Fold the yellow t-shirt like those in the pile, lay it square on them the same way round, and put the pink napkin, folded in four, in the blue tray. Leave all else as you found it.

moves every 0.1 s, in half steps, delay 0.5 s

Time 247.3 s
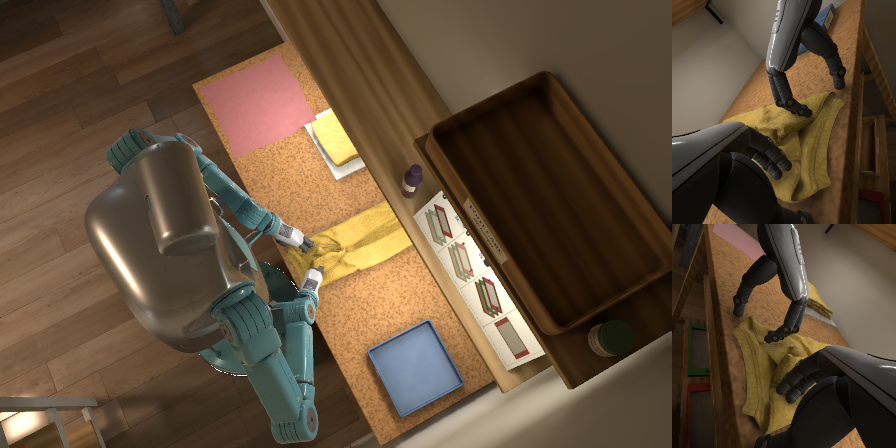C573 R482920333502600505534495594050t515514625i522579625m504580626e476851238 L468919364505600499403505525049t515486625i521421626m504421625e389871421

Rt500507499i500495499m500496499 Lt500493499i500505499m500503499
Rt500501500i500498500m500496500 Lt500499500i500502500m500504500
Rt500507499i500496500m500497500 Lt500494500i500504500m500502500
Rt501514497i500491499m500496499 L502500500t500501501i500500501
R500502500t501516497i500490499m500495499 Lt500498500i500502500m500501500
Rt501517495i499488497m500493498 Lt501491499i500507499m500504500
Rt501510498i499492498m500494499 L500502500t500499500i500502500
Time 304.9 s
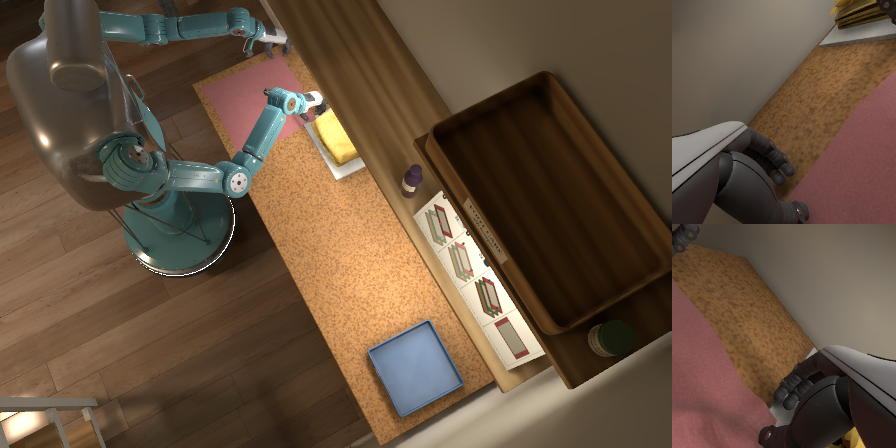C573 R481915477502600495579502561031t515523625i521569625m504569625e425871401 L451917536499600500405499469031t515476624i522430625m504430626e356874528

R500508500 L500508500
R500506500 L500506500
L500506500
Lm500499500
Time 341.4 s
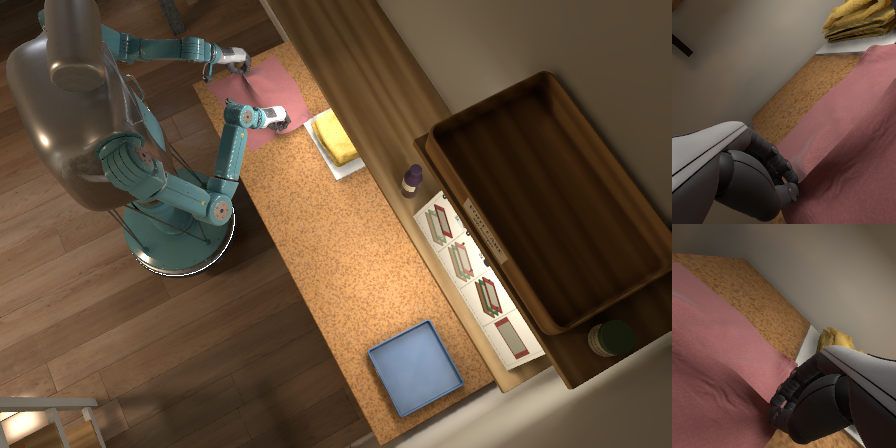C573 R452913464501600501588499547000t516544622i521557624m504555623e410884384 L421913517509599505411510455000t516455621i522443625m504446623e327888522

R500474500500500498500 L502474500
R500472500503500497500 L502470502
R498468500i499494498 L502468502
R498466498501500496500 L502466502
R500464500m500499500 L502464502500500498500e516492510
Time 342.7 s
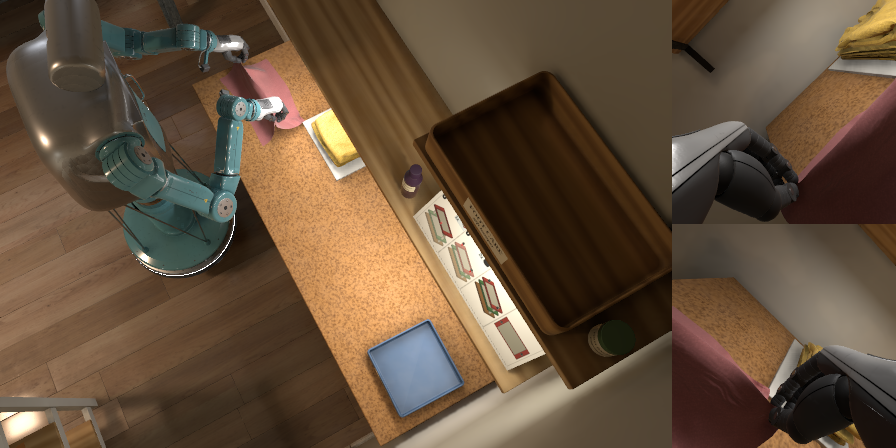C573 R452897464506600503588494547000t515544622i521557625m504555624e414882386 L422897517511599505412512455000t516455621i522443625m504446623e334886525

R498464500500500498500 L503464503
R500466500503500497500 L502466500
R500470500 L500470500
R500474500500500498500 L502472500500500498500
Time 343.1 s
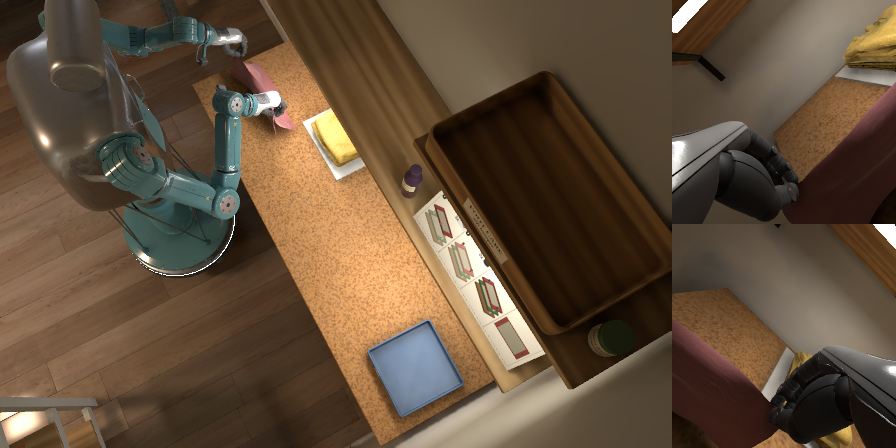C573 R452889464508600505588491547000t515544622i521557625m504555624e416881388 L422889518512599506412513454000t516455621i522443625m504446623e338884525

R500476500500500498500 L502476502
R500482500e510490502 L502482502
R498486500500500498500 L500486500
L500492500
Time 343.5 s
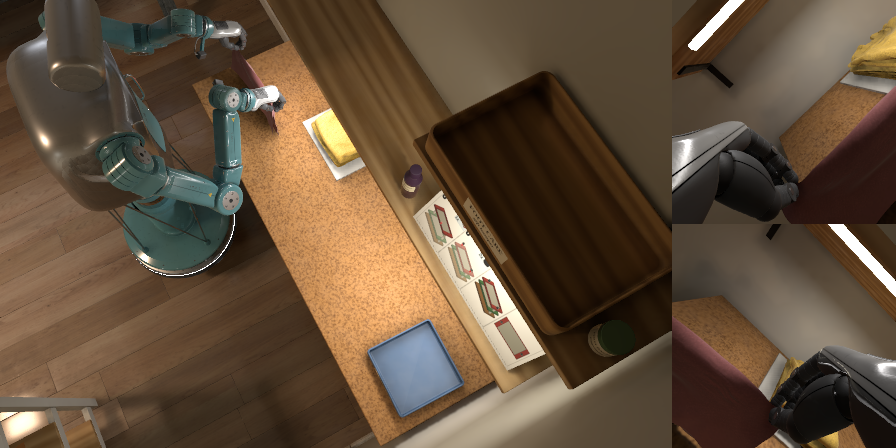C573 R452881464511599506588488546000t515544622i521557625m504555624e419879391 L423881518511599506412513454000t516455621i522443625m504446623e344882526

R500496500
hold
hold
hold
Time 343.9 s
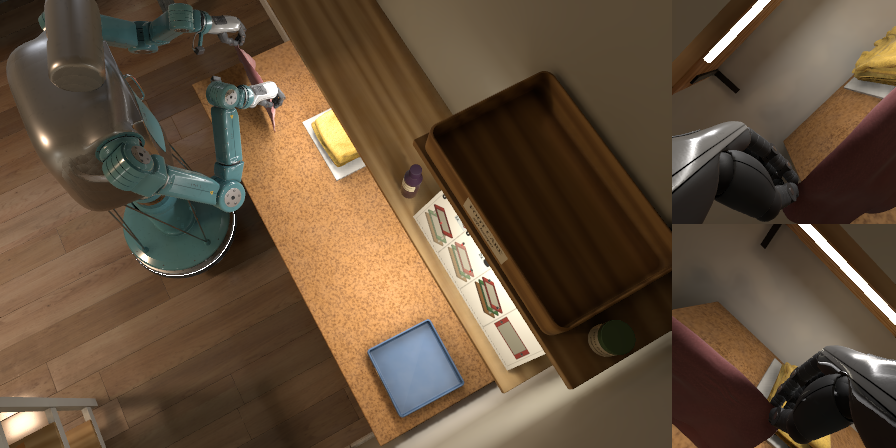C573 R452876464512599506588487546000t515544622i521557625m504555624e421877392 L423876519512599506412514454000t516455621i522443625m504446623e347880527

hold
hold
hold
hold
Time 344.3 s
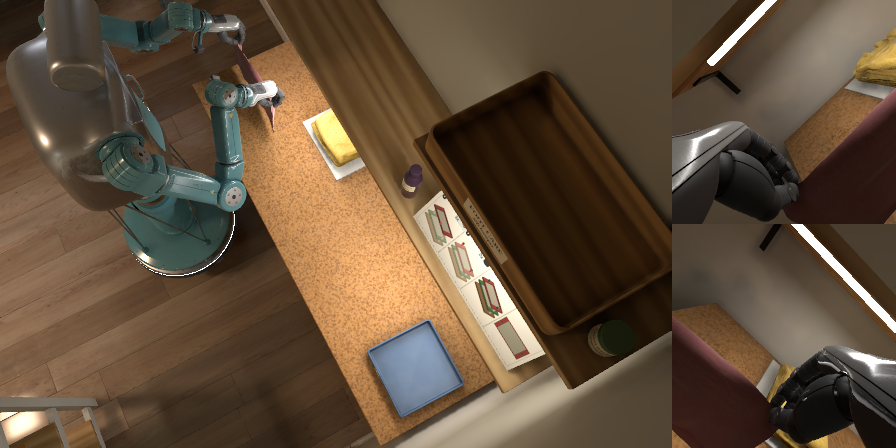C573 R452875464512599506587486546000t515544622i521557625m504555624e421876393 L423875519512599506412514454000t516455621i522443625m504446623e347880527

hold
hold
hold
hold
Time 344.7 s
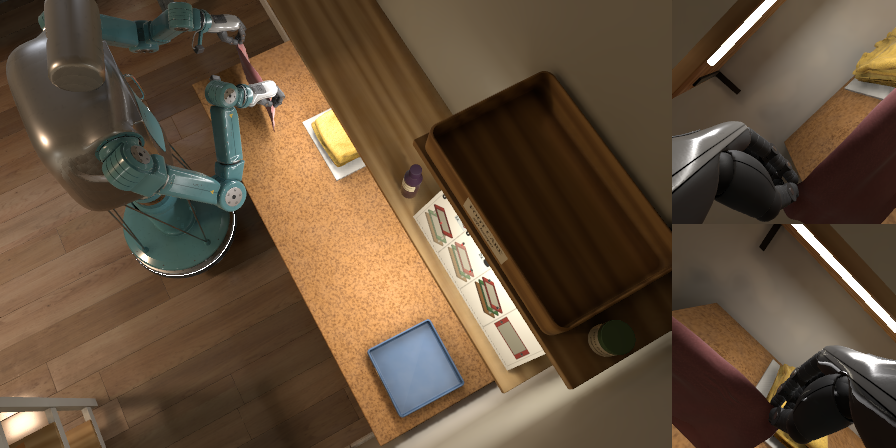C573 R452875464512599506587486546000t515544622i521557625m504555624e421876393 L423875519512599506412514454000t516455621i522443625m504446623e347880527

hold
hold
hold
hold
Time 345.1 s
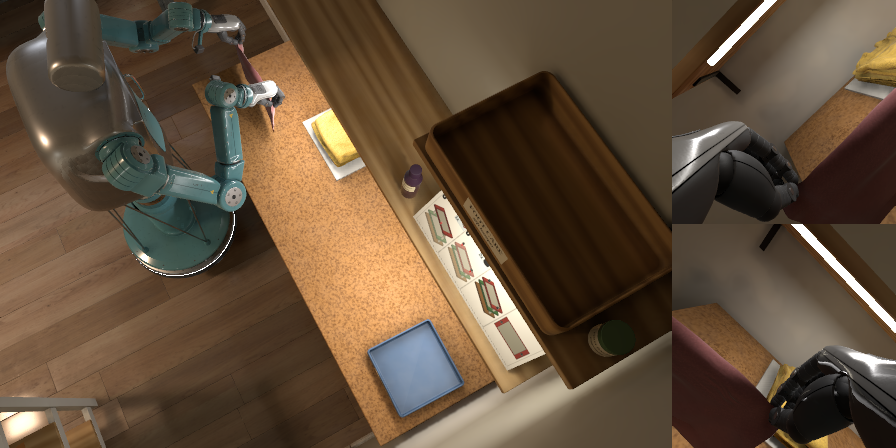C573 R452875464512599506587486546000t515544622i521557625m504555624e421876393 L423875519512599506412514454000t516455621i522443625m504446623e347880527

hold
hold
hold
hold
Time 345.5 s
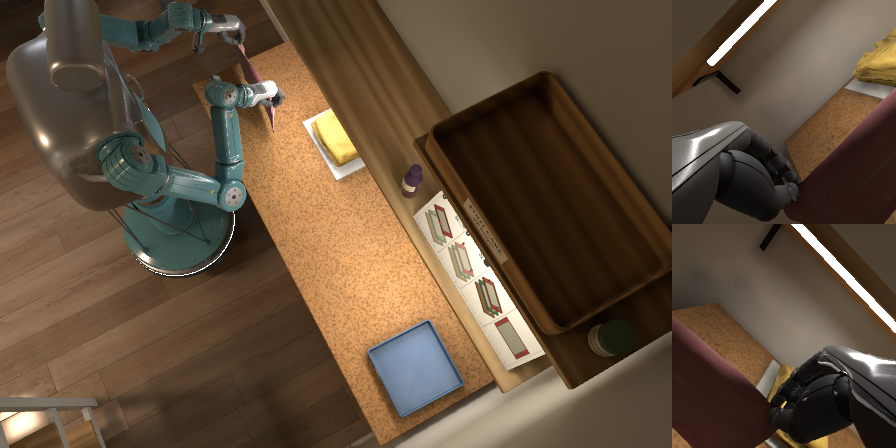C573 R452875464512599506587486546000t515544622i521557625m504555624e421876393 L423875519512599506412514454000t516455621i522443625m504446623e347880527

hold
hold
hold
B493500500
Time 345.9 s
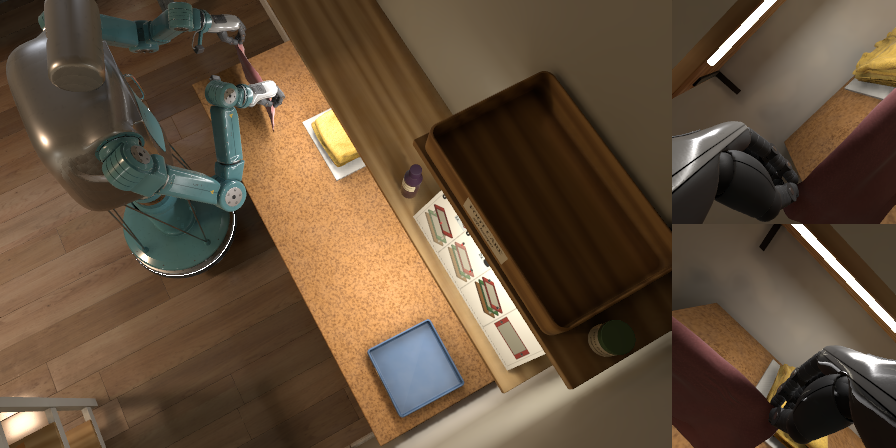C573 R452875464512599506587486546000t515544622i521557625m504555624e421876393 L423875519512599506412514454000t516455621i522443625m504446623e347880527

B479500500
B464500500
R493496496 B452500500
B447500500
B449500500
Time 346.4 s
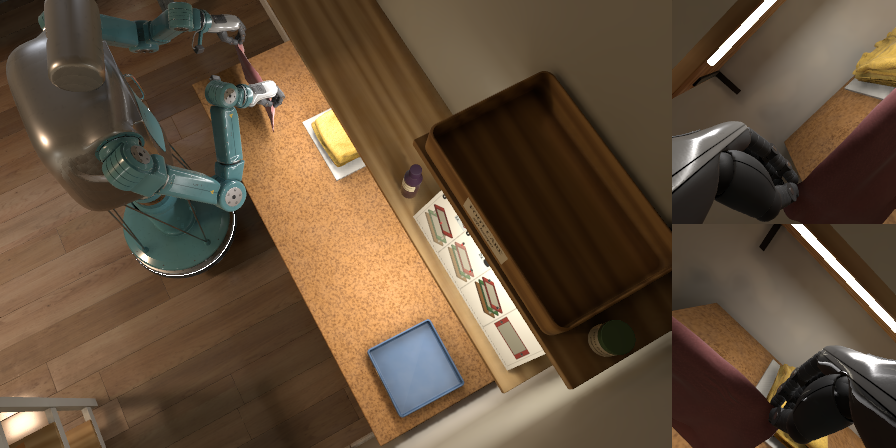C573 R452875464512599506587486546000t515544622i521557625m504555624e421876393 L423875519512599506412514454000t516455621i522443625m504446623e347880527

B458500500
B472500500
B489500500
hold
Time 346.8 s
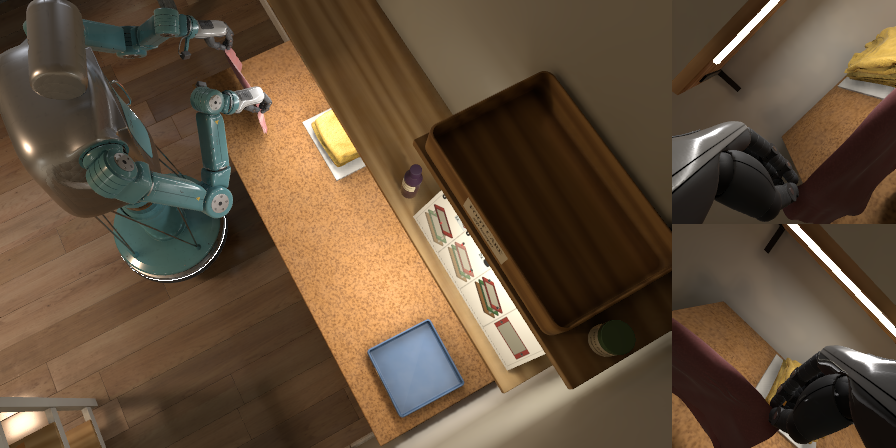C573 R440875458512599506587486546000t515544622i521557625m504555624e409876386 L411875512512599506412514454000t516455621i522443625m504446623e335880520

hold
B499500500
hold
hold
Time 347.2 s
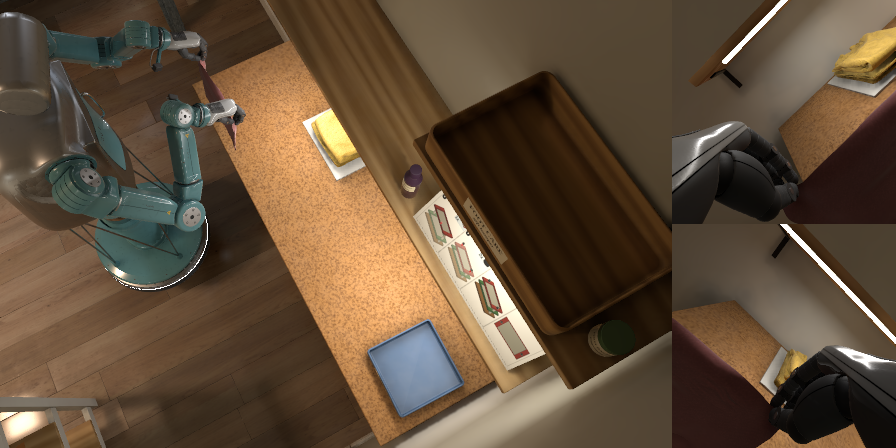C573 R423875449513599507587486546000t515544622i521557625m504555624e393876378 L394875503513599507412514454000t516455621i522443625m504446623e319880512

hold
hold
hold
hold
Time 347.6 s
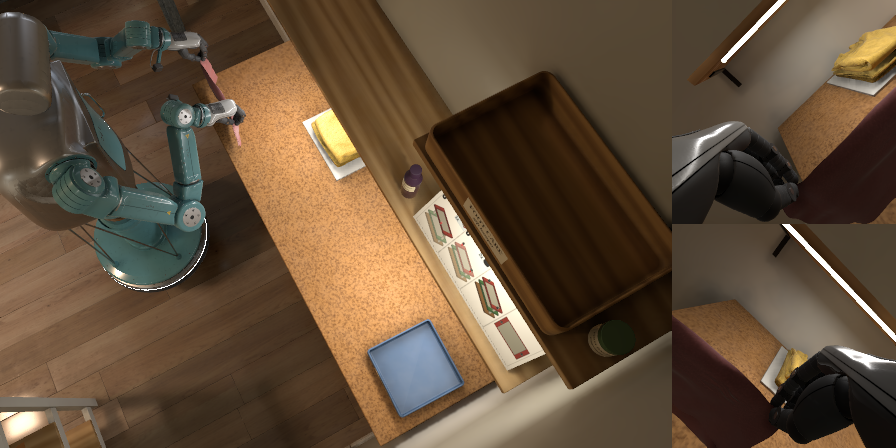C573 R423875449512599506587486546000t515544622i521557625m504555624e392876378 L394875504512599506412514454000t516455621i522443625m504446623e318880512

hold
hold
hold
hold
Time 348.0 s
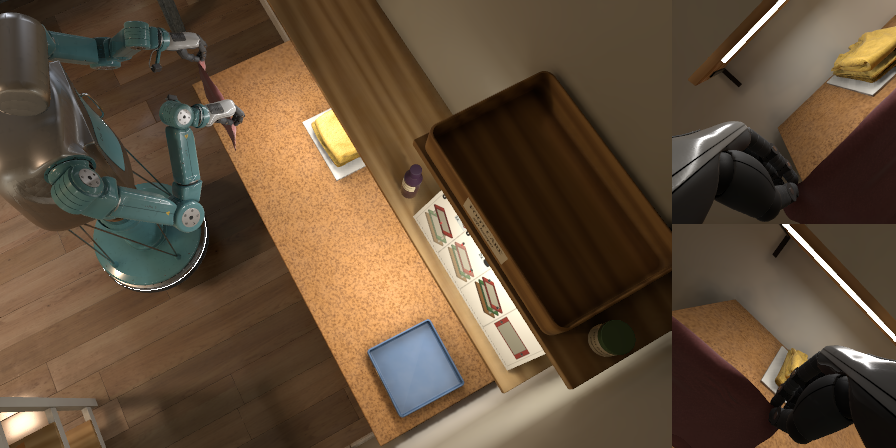C573 R423875449512599506587486546000t515544622i521557625m504555624e392876377 L394875503512599506412514454000t516455621i522443625m504446623e318880511

hold
hold
hold
hold
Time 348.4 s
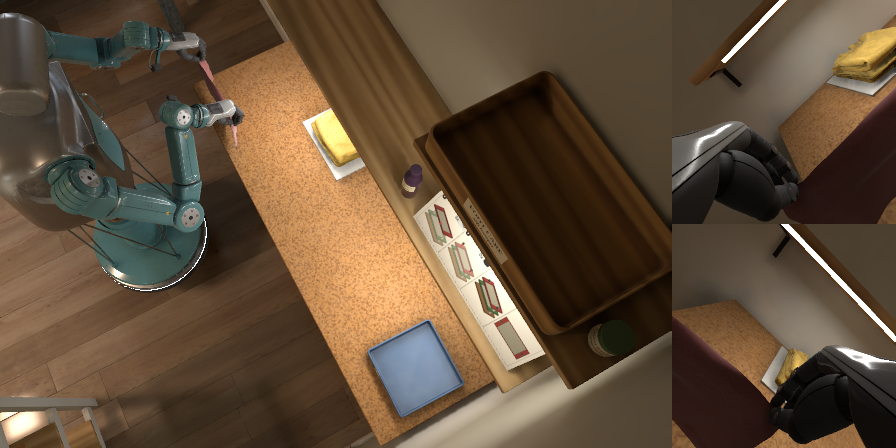C573 R423875449512599506587486546000t515544622i521557625m504555624e392876377 L394875503512599506412514454000t516455621i522443625m504446623e318880511

hold
hold
hold
hold
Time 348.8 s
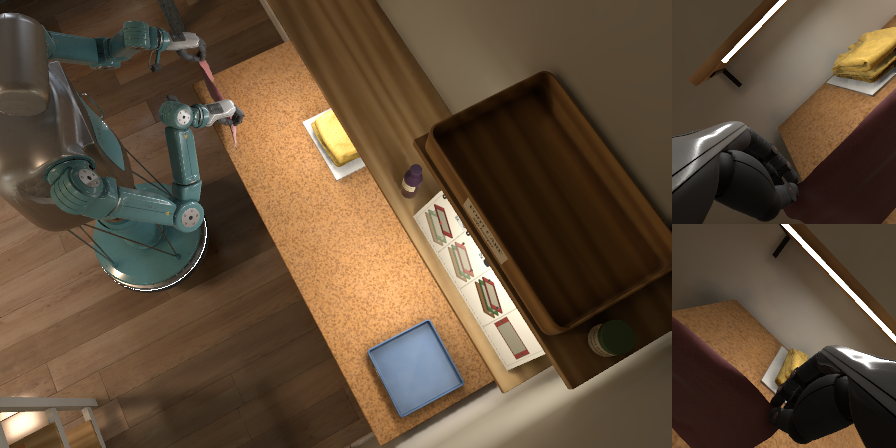C573 R423875449512599506587486546000t515544622i521557625m504555624e392876377 L394875503512599506412514454000t516455621i522443625m504446623e318880511

hold
hold
hold
R495502497 L495502497
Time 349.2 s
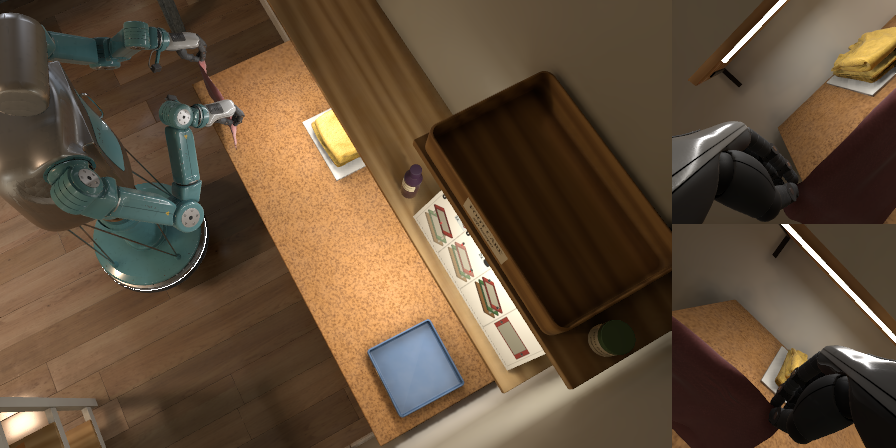C573 R423875449512599506587486546000t515544622i521557625m504555624e392876377 L394875503512599506412514454000t516455621i522443625m504446623e318880511

R489502493500500498500 L489502493500500498500
R483504492503500497500 L483504492501500496500
R480504489503500497500 L479506491503500497500
R476506489501500496500 L476506489503500497500
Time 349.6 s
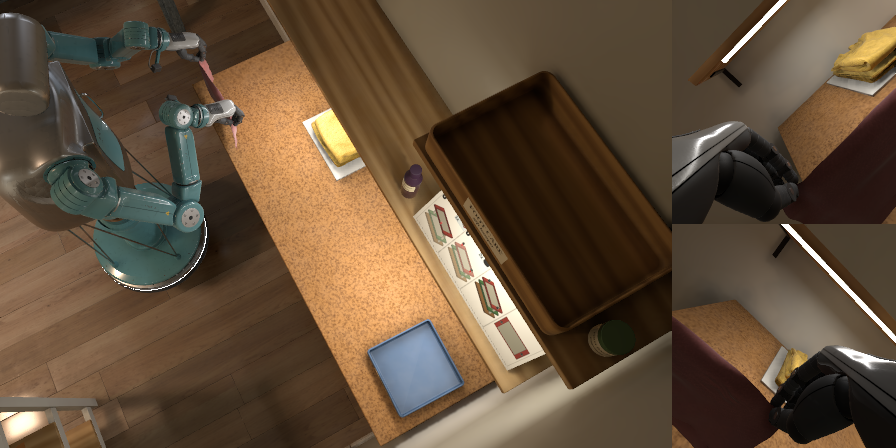C573 R423875449512599506587486546000t515544622i521557625m504555624e392876377 L394875503512599506412514454000t516455621i522443625m504446623e318880511

R476506487501500496500 L474506486503500497500
R474508486503500497500 L472506486501500496500
R472508486503500497500 L472508486501500496500
R472508486501500496500 L472508488503500497500
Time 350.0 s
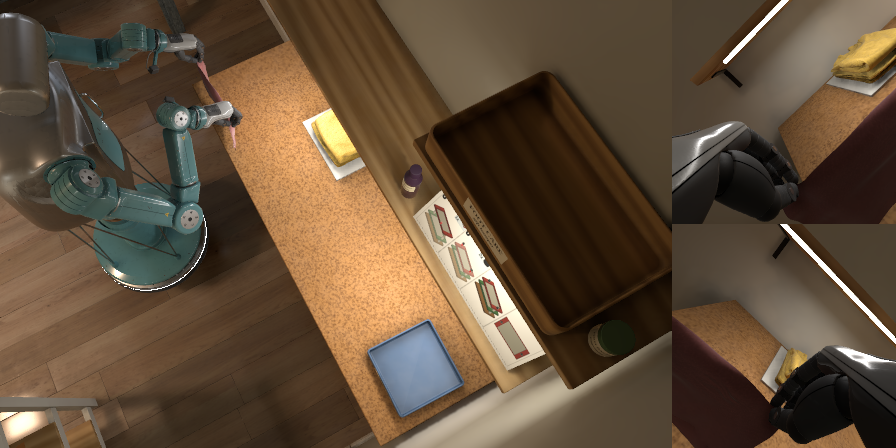C573 R421875448514599507587484546000t515544622i521557625m504555624e391877376 L392875502514599507412515454000t516455621i522443625m504446623e316881511

R474508486501500496500 L474510488503500497500
R476510487503500497500 L476510489503498497500
R478510489503500497500 L478508489501498496500
R482510490 L482510490501500496500
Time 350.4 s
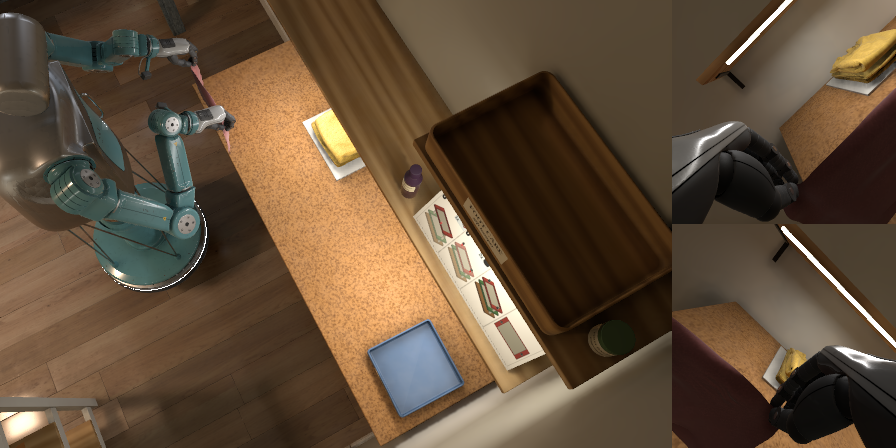C573 R416877445517598509587481546000t515544622i521557625m504555624e388880372 L387877500516598508413518454000t516455621i522443625m504446623e311883510

R487510493500500498500 L487512493
R493514496 L492514498
R498516500 L498516500
R502518500500500502500 L500518500500500502500
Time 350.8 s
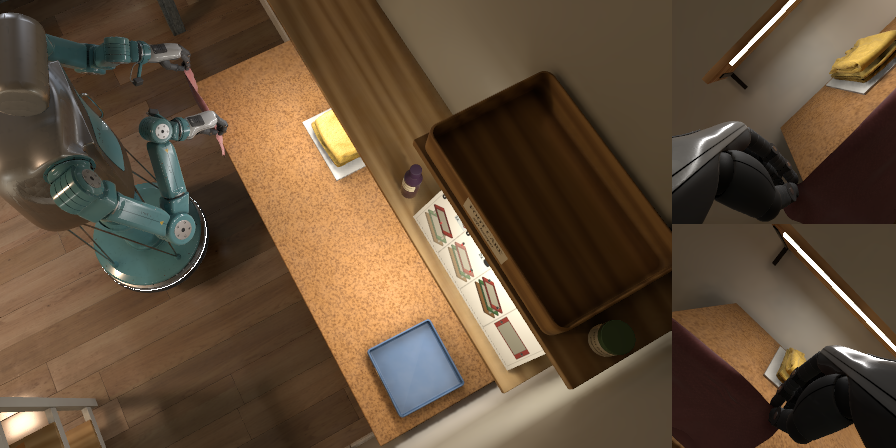C573 R410879442519598510586478546000t515544622i521557625m504555624e385882368 L381879497519598510414522454000t516455621i522443625m504446623e305886510

R502520500 L502520500
R502522500 L502522500500500502500
R500522500498500502500 L500522500
R500522500 L502522500500500502500
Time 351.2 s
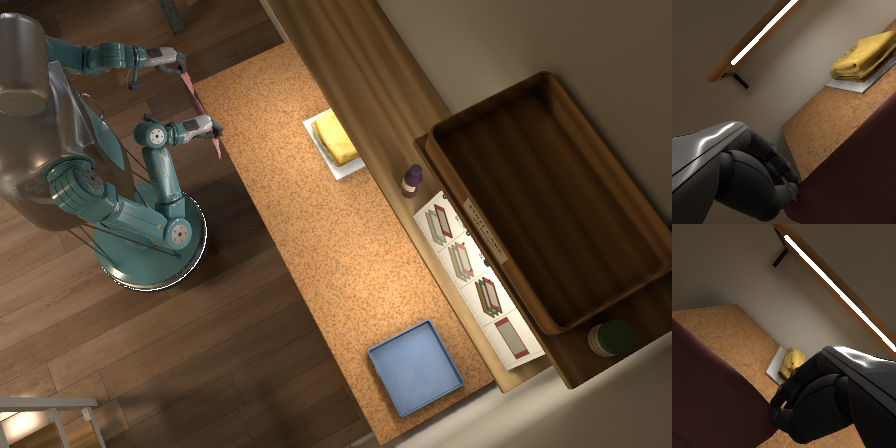C573 R408881440521597511586476546000t515544622i521557625m504555624e382883365 L378881496521597511414524454000t516455621i522443625m504446623e300887509

R502522500500500502500 L502522502
R502522500500500502500 L502522502498500502500
R502520500500500502500e502498492 L502520502498500502500
R507518504499500504500e505496495 L507516504499500504500
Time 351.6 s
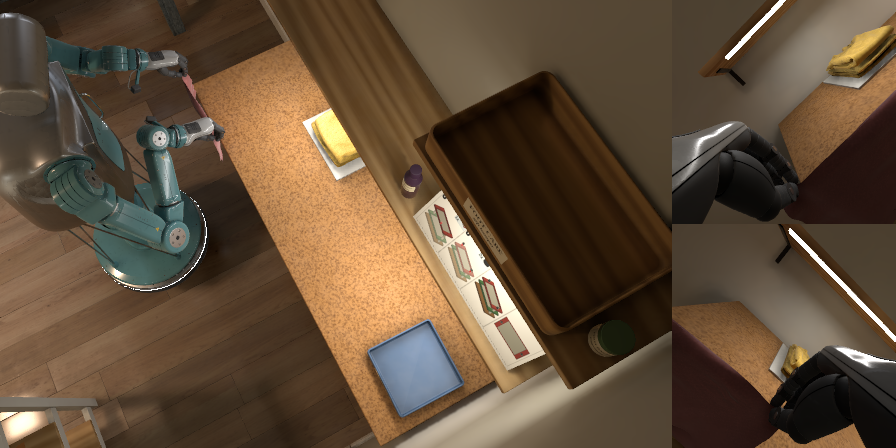C573 R408885441520597511586477546000t515544622i521557625m504555624e380884363 L379885496520597511414523454000t516455621i522443625m504446623e297887509

R513514507499500504500 L511514505499500504500
R518512510499500504500 L517514508497500503500
R520514511497500503500 L520514511497500503500
R524514513497500505500 L526512514497500503500e520494511
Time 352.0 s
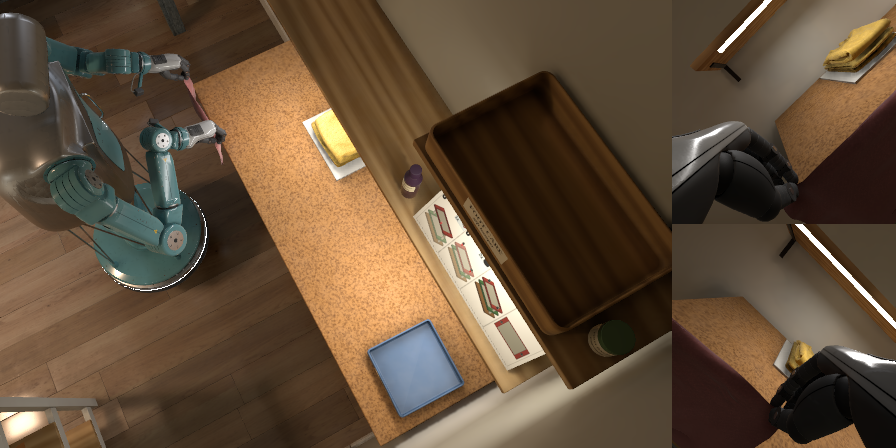C573 R408890441519598510586479546000t515544622i521557625m504555624e379884361 L379890496519598510414521454000t516455621i522443625m504446623e294888509

R528512514497500505500 L528512514497500505500e522492511
R530512515497500505500 L529512517497500505500
R530512515499500504500 L530512515497500505500
R529512517499500504500 L530514515497500505500
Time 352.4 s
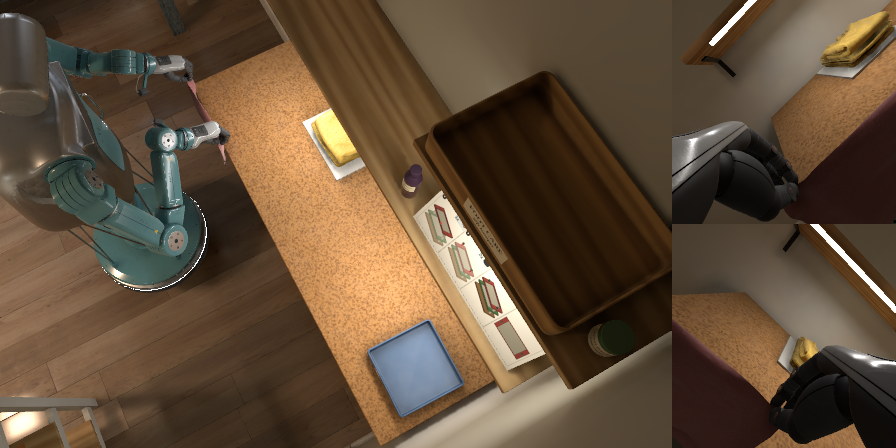C573 R410893442516598509587481546000t515544622i521557625m504555624e380884361 L381893497516598509413518454000t516455621i522443625m504446623e295888509

R530512515497500505500 L530514515
R530514515497500505500 L529514517499500504500
R528514514499500506500 L527514516497500505500
R526516514499500506500 L526516514497500505500
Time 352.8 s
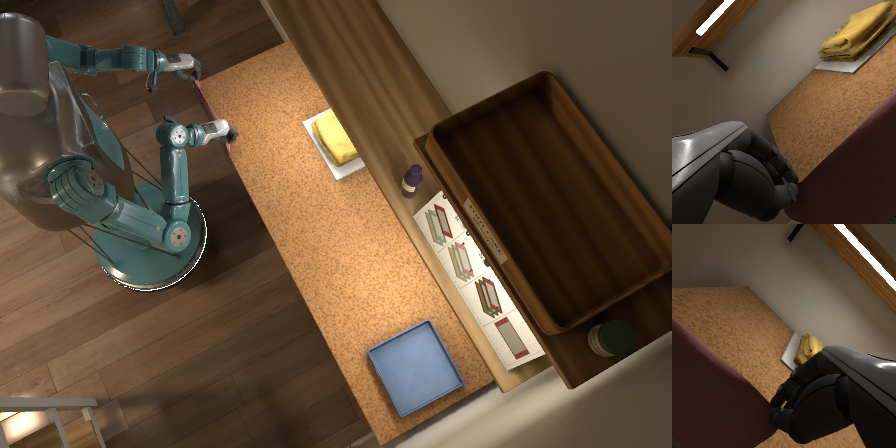C573 R416896445512599506588486546000t515544622i521557625m504555624e382883364 L386896500513599506413514453000t516455621i522443625m504446623e299886510

R526518514497500503500 L526518512497500505500
R526520514497500503500 L526520512
R526522514497500505500 L526520514497500503500
R526522514497500505500 L526522514497500505500
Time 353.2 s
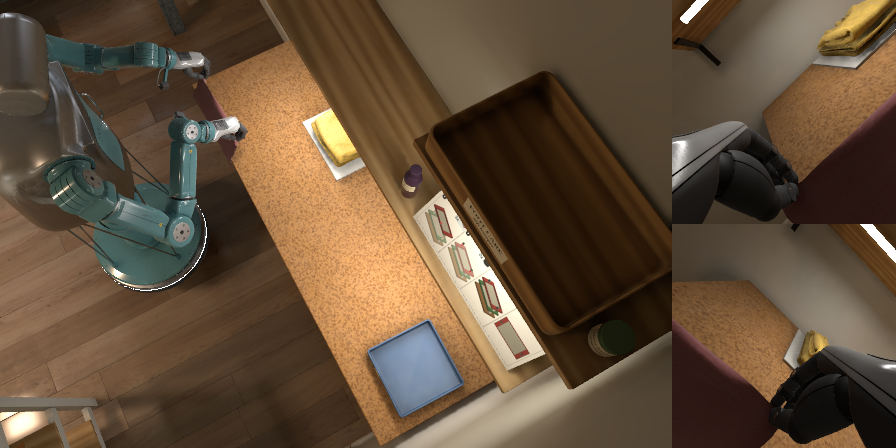C573 R422899448509600504588490546000t515544622i521557625m504555624e384882368 L392899503509599505412510453000t516455621i522443625m504446623e304885510

R526522512497500505500 L526522514497500505500
R526522512499500504500 L524522511497500505500
R522522511499500504500 L522522513499500504500
R520520511499500504500 L520520513499500504500
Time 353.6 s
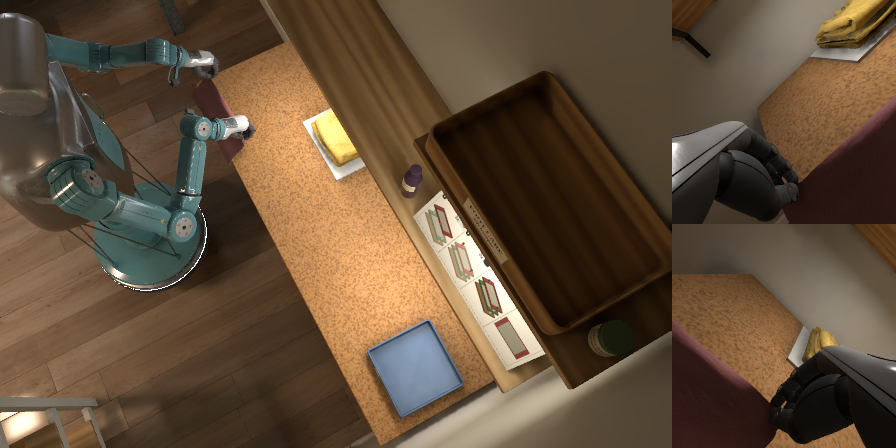C573 R427903451505600503588494547000t515544622i521557625m504555624e386881371 L398903506505600502412506453000t516455621i522443625m504446623e308884510

R518520510497500503500 L518520510497500503500
R517520508497500503500 L517518508497500503500
R513518507499500504500 L515518507
R513516507499500504500 L513518507499500504500
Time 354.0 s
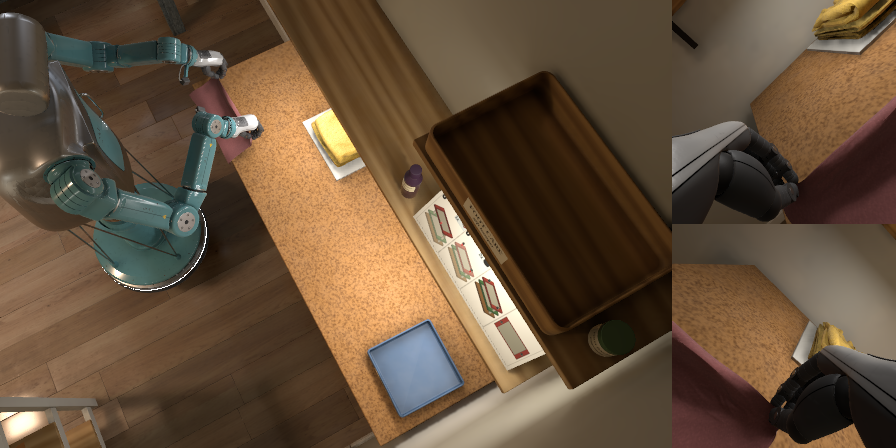C573 R432907453501600500588499547000t515544622i521557625m504555624e388880375 L403907509501600500412501453000t516455621i522443624m504446623e313883510

R511516507 L511518507
R511518507498500502500 L511516505498500502500
R509518504 L509516504498500502500
R509514504500500502500 L509514504500500502500
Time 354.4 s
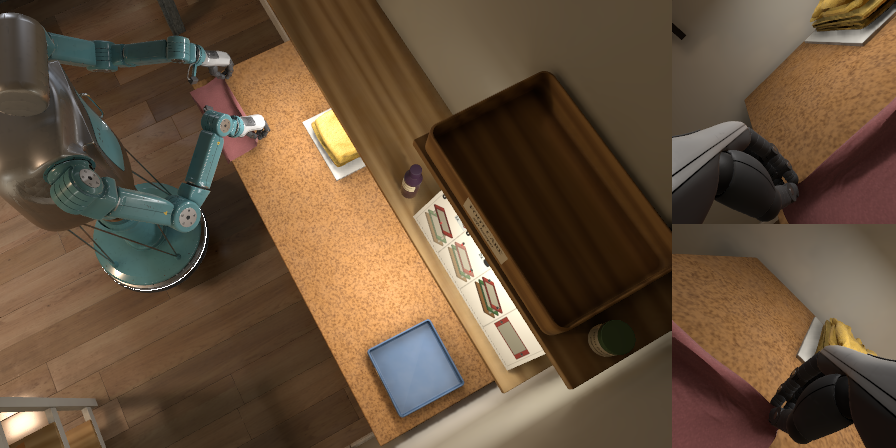C573 R436912455498600498588503547000t515544622i521557625m504555624e389879378 L407912511498600498412497453000t516455621i522443624m504446623e316882510

R507512504500500502500 L507514504500500502500
R507510504500500502500 L505512503500500502500
R505510503 L505508503
L504504501
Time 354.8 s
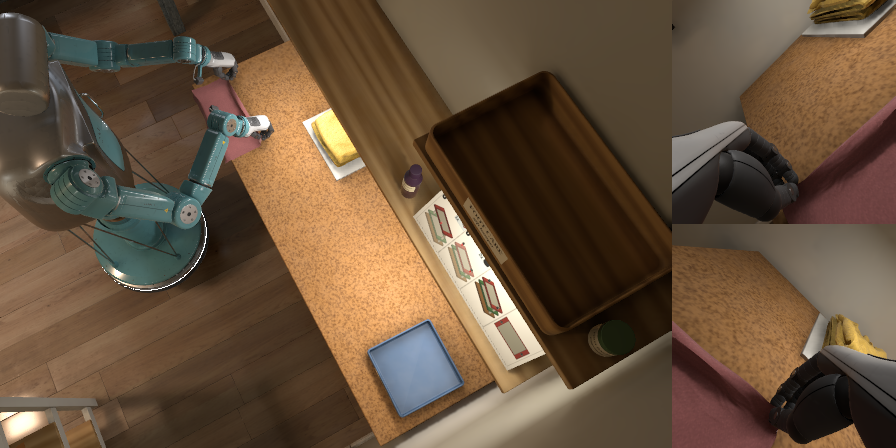C573 R439915457496600498588505547000t515544622i521557625m504555624e390878380 L409916512496600498412495453000t516455621i522444624m504446623e318881509

hold
hold
hold
hold
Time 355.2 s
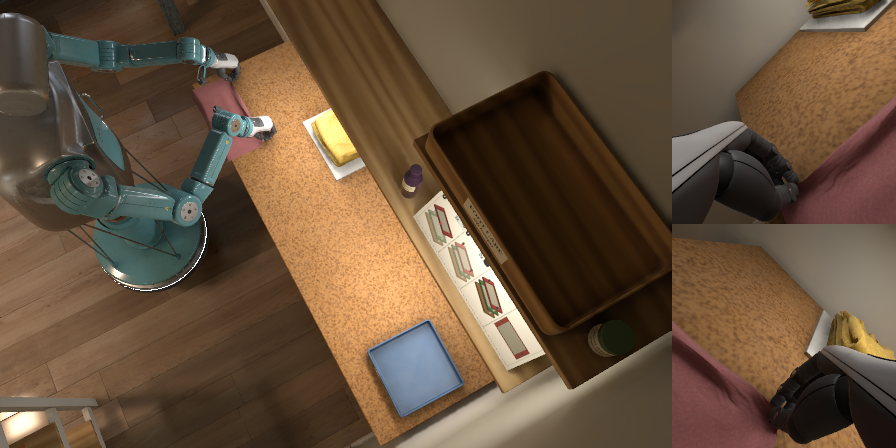C573 R440918458494600497588507547000t515544622i521557625m504555624e390877382 L411918513494600497412493453000t516455621i522444624m504446623e320880509

R498500498500500502500 L498500500500500502500
R497500497 L496500499
R495500497 L494500499
R495500497498500502500 L492500498498500502500
R493500496 L491500496
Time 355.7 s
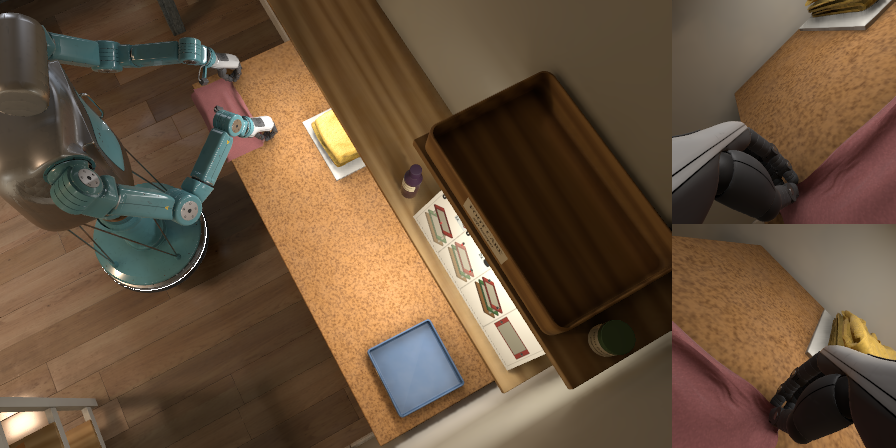C573 R441919458494600497588507547000t515544622i521557625m504555624e390877382 L411919513494600497412493453000t516455621i522444624m504446623e320880509

R493500496500500502500 L491500496500500502500
R491502494500500502500 L491500496
R493500494 L491500496500500502500
R493500496500500502500 L491502496
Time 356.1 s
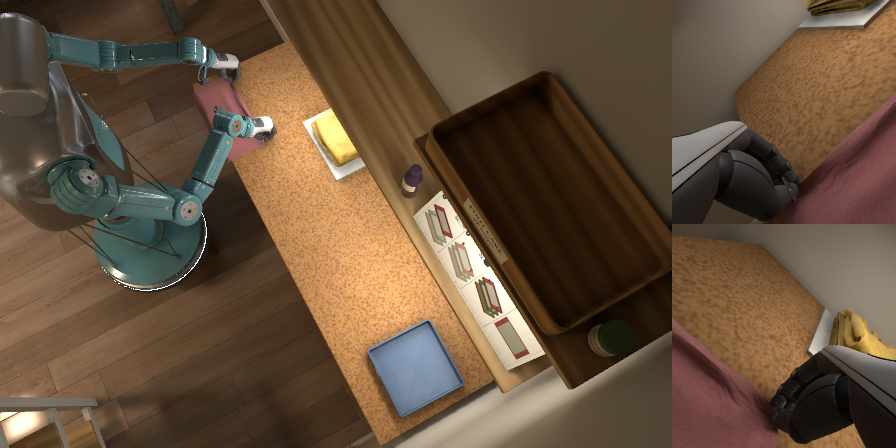C573 R440919457493600497588508547000t515544622i521557625m504555624e390878382 L411919513493600497412492453000t516455621i522444624m504446623e320880509

R493500496 L491502496498500502500
R493502496498500502500 L493500496
R495502497498500502500 L497500497500500502500
L498500500
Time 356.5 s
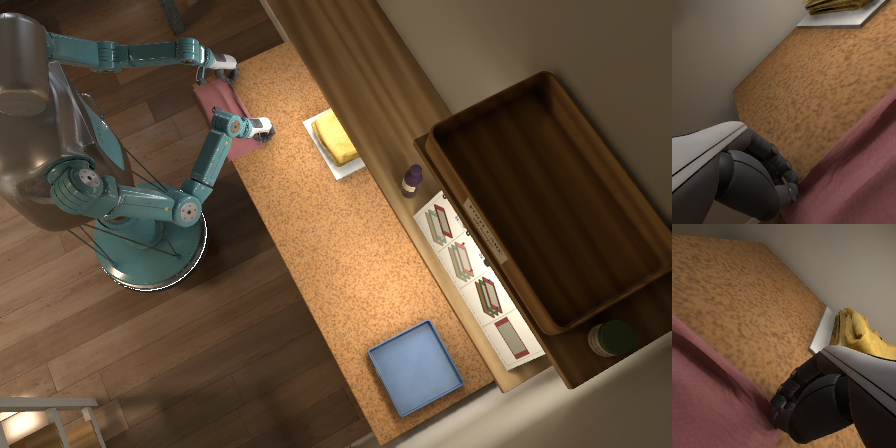C573 R438919457492600496588509547000t515544622i521557625m504555624e389878381 L409919512492600496412491453000t516455621i522443624m504446622e319881509

hold
hold
hold
Lt501491497i499509497
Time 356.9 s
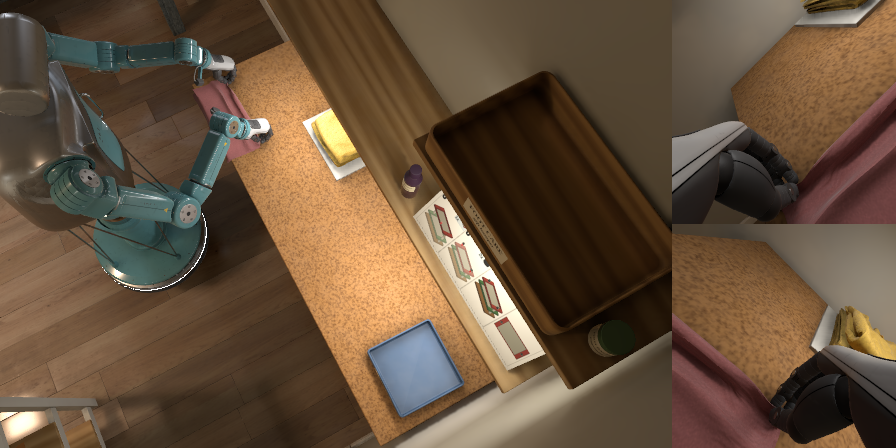C573 R437919456491599495588510546000t515544622i521557625m504555624e389878381 L407919511491599495412490453000t516455621i522443624m504446622e318881509

Rt501504498i500495498 Lt501492498m500500501
R500498500t501504499 Lt501493498i499508497m500499501
Rt500501500i500497499m500501501 Lt501497499i499506498m500498501
Rt500494501i500501500m500504501 L500498500t500505501i499501499m500496501
R500498498t500490502i500503501m500505501 Lt500511502i500497500m500494502
Rt500489502i500504501 L500498500t500512503i500496501m500494502
Ri500503501 Lt500509502i500495501m500495502
Ri500503500m500503500 Lt500505501i500496501m500495501
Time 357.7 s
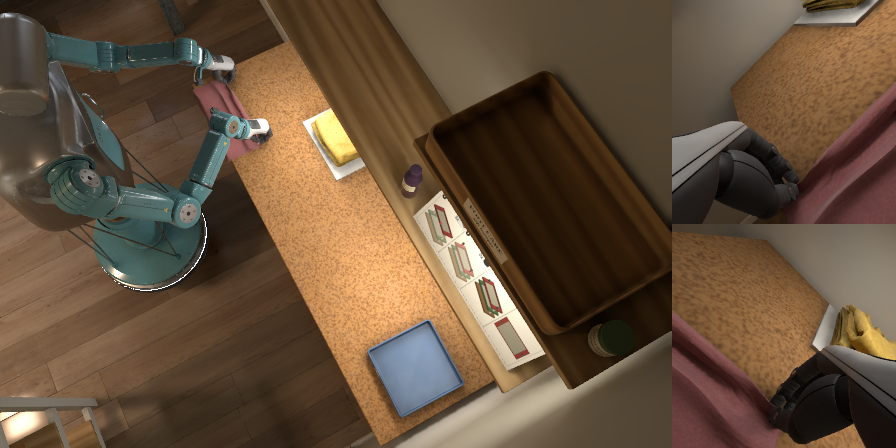C573 R436919456491599495588511546000t516544622i521557625m504555624e389878381 L407919511491599495412489453000t515455622i521443625m504446623e318881509

R500498502t500497500 L500498500t500503500
Ri500502500 Li500499500
R500492500t500497500i500502500m500503500 L498492500t500503500i500498500m500498500
R498488498t500497500i500503500e508496493 L496488499
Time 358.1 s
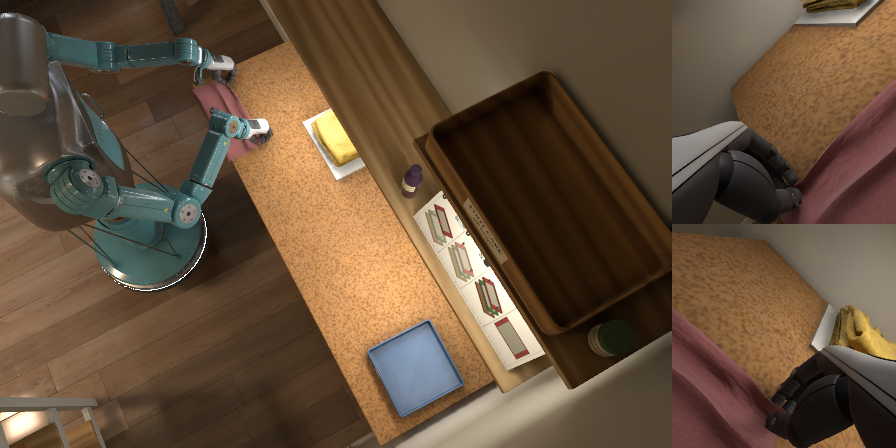C573 R436919455491599495588511546008t515536624i521559625m504559625e389878380 L406919511491599495412489453007t515463624i521441625m504441625e318881509

R497482497t500497500i500503500m500503500 L497482497t500503500i500497500m500498500
R493482496i500503500 L495482497
R493482496t500497500i500503500m500503500 L495482497t500503500i500497500m500497500
R493486496 L491488494t500502500i500499500m500498500
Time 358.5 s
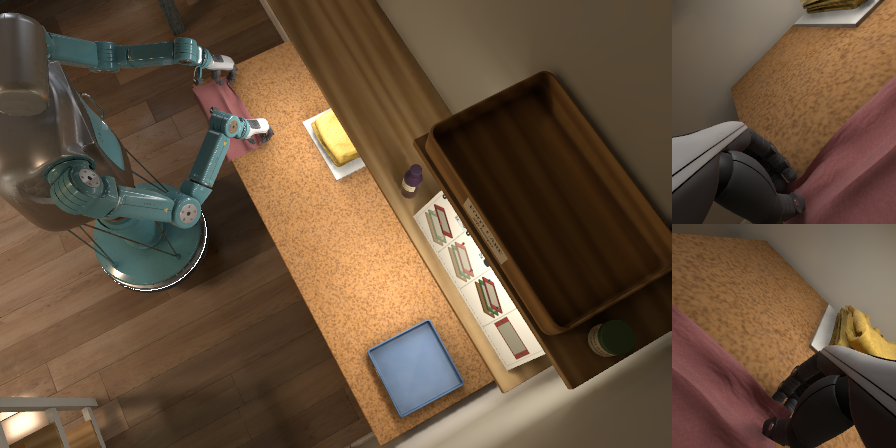C573 R436918455491599495588511546016t515531624i521562625m504562625e389878381 L406918511491599495412489453016t515468625i521437626m504437626e318881509

R486492497500496500500 L490492490500504500500t500502500i500498500m500498500
R480498498500492500500t500498500i500501500m500502500 L487498485500508500500t500502500
R472502498500488500500t500499500 L484500478500514500500m500499500
R467502499500484500500t500499500i500501500 L481502473500516500500t500502500i500499500m500499500
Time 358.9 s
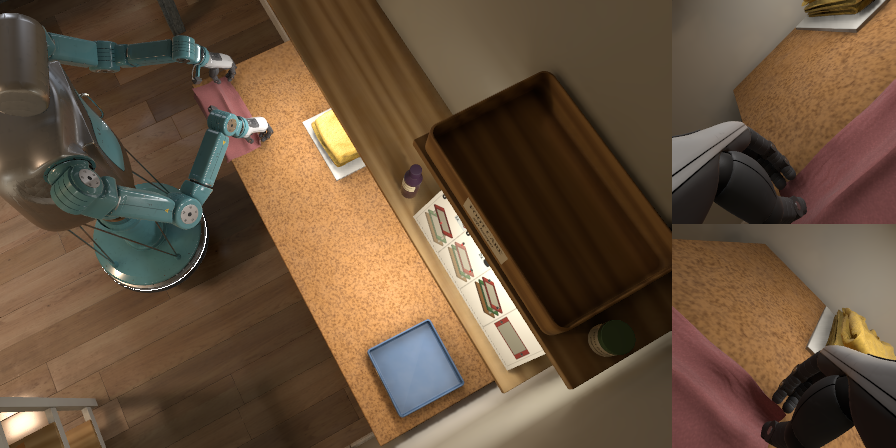C573 R436915455491599495588511547022t515528624i521565625m504565625e390878380 L406915510491599495412489453021t515471625i521435626m504435626e318881509

R463500500500482500500t500499500 L480502471500518500500i500499500
R463500500500482500500i500501500 L478500471500518500500i500499500m500499500
R461502500500482502500t500499500i500501500 L478502471500518500500i500499500e482502508
R463502500500482500500t500499500i500501500m500501500 L480502471500516500500t500501500i500499500m500498500
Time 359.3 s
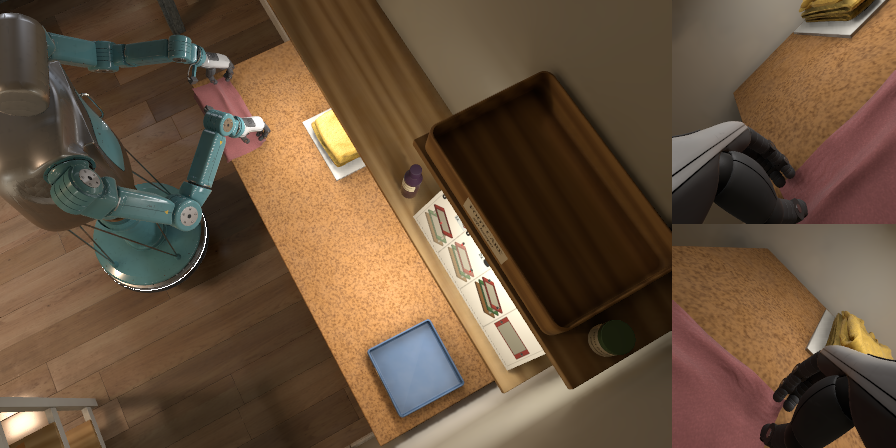C573 R433913454491599495587511549027t515526624i521568625m504568625e390878378 L404913508491599495411490456026t515473624i521433626m504433626e316882510

R467500499500486500500t500499500i500501500 L481500475500514500500
R472502496500490500500 L480502477500510502500
R477504493500494500500 L483506484500506502500
R483508494 L486508489
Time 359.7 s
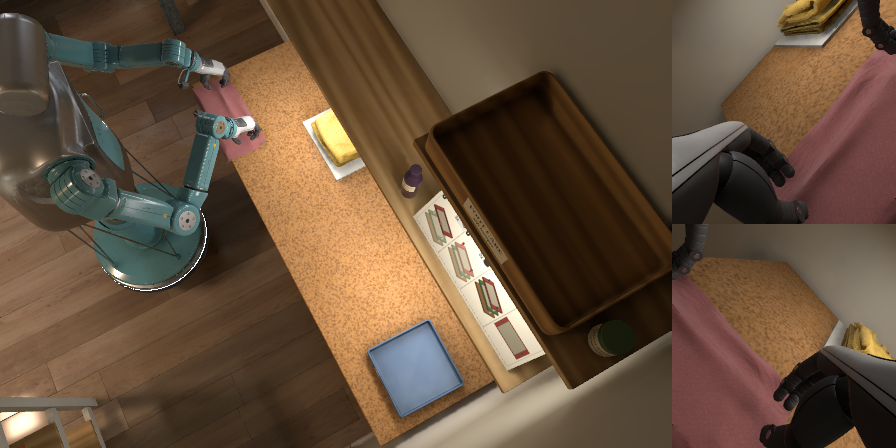C573 R425913454492599494580510559029t515525624i521569625m504569625e388880375 L399913502490599497406490467028t515475624i521431626m504432626e312883510

R485512495 L487510493
R487514493 L487512495
R491512494 L489512495
R493512494 L491512496
